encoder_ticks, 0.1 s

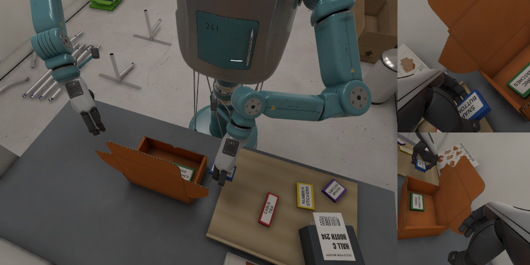R joints 115 63 -119 103 -77 33 167, 537 -260 963, 7 7 -100, 71 70 10, 40, tips 15 19 124, 21 74 125, 4 74 125. L joints 57 31 -62 110 25 -86 61, 522 117 876, 0 0 -100, -100 3 0, 40, tips 16 -18 124, 22 -72 125, 4 -73 125. Torso joints 288. Base. Camera 784 156 1499, -49 -20 -85, -34 94 -3
3353,2763,694,3216,1176,2418,3951,40,15,19,124,21,74,125,4,74,125,2695,2404,1345,3298,2334,1066,2743,40,16,-18,124,22,-72,125,4,-73,125,288,0,0,2048

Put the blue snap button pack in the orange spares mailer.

3354,2764,694,3218,1175,2418,3951,40,15,19,124,21,74,125,4,75,125,2718,2296,1314,3240,2297,1023,2774,25,17,-36,121,21,-60,122,4,-65,123,287,0,0,2048
